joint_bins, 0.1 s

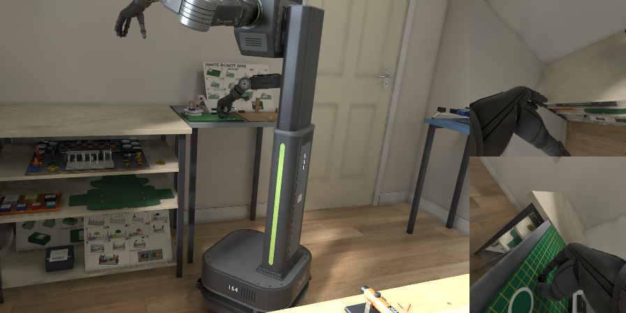R joints -18 37 -16 112 33 -42 -31, 371 -222 821, 20 -15 -97, 65 76 2, 9, tips 12 23 104, 13 52 106, 6 36 62, -8 34 55, -18 33 50. L joints -61 74 81 131 80 -76 26, 379 402 1196, 0 0 -100, -100 0 0, 81, tips 13 10 103, 18 -89 104, 3 -90 105, -11 -90 102, -24 -88 86. Torso joints 845. Base. Camera -656 1469 1205, 46 -84 -29, -86 -50 6

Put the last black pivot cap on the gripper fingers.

128 128 128 128 128 128 128 6 128 129 128 129 126 128 128 128 128 128 128 128 128 128 128 128 128 128 128 128 128 128 255 128 128 128 128 128 128 128 128 128 128 128 128 128 128 128 128 128 128 128
